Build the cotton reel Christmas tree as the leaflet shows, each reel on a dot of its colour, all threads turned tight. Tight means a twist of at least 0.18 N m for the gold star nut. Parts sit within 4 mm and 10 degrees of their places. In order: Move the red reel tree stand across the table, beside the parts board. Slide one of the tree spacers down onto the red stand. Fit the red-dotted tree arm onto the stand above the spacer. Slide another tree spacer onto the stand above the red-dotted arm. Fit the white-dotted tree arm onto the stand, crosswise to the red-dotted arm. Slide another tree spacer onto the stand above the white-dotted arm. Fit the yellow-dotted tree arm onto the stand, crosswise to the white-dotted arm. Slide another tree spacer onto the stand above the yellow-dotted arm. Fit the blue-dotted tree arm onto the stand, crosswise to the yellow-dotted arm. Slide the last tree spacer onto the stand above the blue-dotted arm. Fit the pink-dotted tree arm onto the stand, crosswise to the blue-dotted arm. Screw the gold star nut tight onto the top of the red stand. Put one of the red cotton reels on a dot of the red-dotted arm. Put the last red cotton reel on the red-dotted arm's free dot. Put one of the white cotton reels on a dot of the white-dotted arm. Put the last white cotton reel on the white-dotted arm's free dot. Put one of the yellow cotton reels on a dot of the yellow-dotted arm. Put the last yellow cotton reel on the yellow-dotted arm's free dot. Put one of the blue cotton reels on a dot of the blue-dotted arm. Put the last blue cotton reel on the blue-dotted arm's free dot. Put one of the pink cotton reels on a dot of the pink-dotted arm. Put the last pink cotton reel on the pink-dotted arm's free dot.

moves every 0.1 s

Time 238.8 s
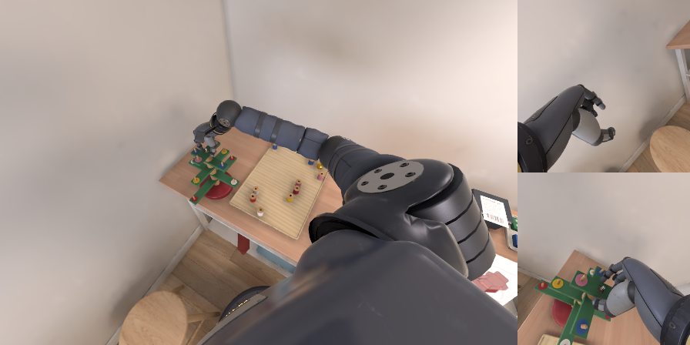C553 R449635376493600495417498556022t517521624i518572626m507545564r490543556l478542551e548598340 L373630223483597520563526427026t515482624i515425626m507456574r490460566l478461560e405540133 E460554

Rt498497500m500500506r500498507l501498506
Ri498501499m500500506r500500504l500499503
Rm500500505r500500504l500500503
R500496500i499500500m500499504r500500502l500500502
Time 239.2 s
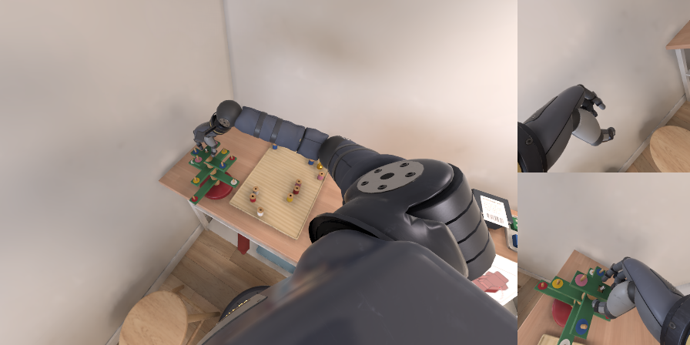C553 R449635376493600495417497556026t516518624i516575625m507544572r490541563l478540556e548598340 L373630223483597520563526427026t515482624i515425626m507456574r490460566l478461560e405540133 E460554

R501491500r500500502
R501486500r500500502
R500484500l501500501
R499488500r500499501
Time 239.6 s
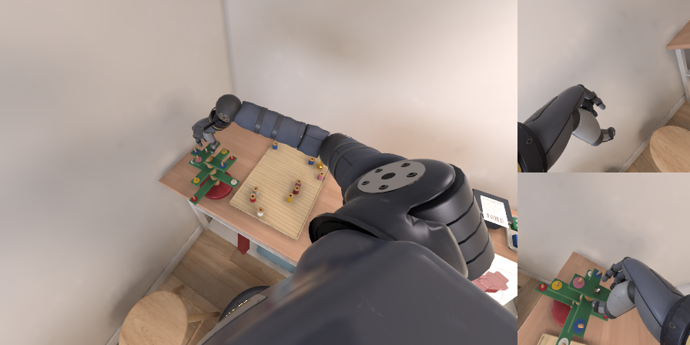C553 R449631376493600495417497556026t515518624i515576626m507543574r490541565l478540558e548596341 L373630223483597520563526427026t515482624i515425626m507456574r490460566l478461560e405540133 E460554

Rr500499501
R500499500l500499501
hold
hold
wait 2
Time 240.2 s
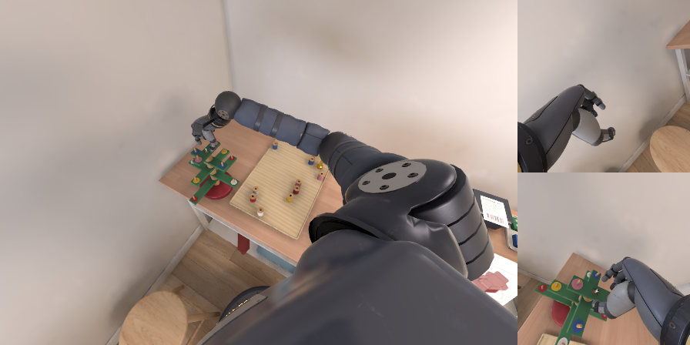C553 R449628376493600495417497556026t515518624i515576626m507543574r490540566l478539559e548596342 L373630223483597520563526427026t515482624i515425626m507456574r490460566l478461560e405540133 E460554

Re494510494
Re490518488
Re488519487
Re488518487
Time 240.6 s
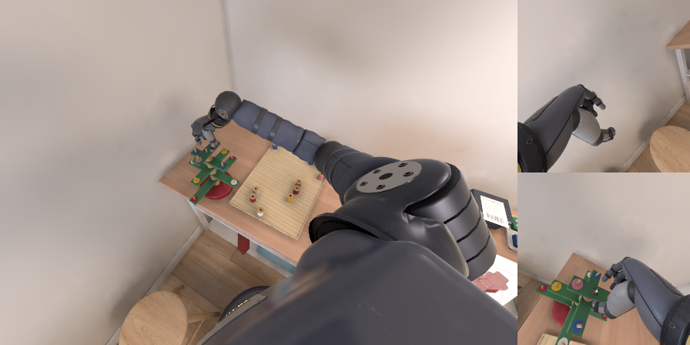C553 R449628376493600494417497556026t515518624i515576626m507543574r490540566l478539559e544602338 L373630223483597520563526427026t515482624i515425626m507456574r490460566l478461560e405540133 E460554

hold
hold
hold
R500500500 Lt501500500i500499500
Lt521489500i501489500m499502508r500500502
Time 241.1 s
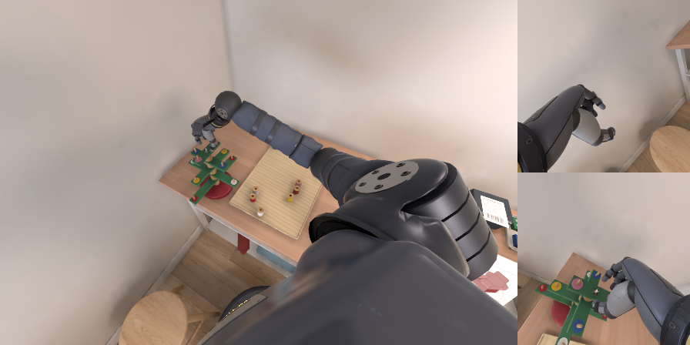C553 R449628376493600495417497556026t515518624i515576626m507543574r490540566l478539559e543604336 L373630223483597520563526427026t515482624i515424626m507456574r490460566l478461560e405540133 E460554

Lt545469490i500461492m498485537r499497524l501502507
Lt551448474i508444480m497437550r495464552l495487535
Lt531436458i508449475m499395520r493411540l485449543
Lt496440457i509469478m500410494r494404511l478420519
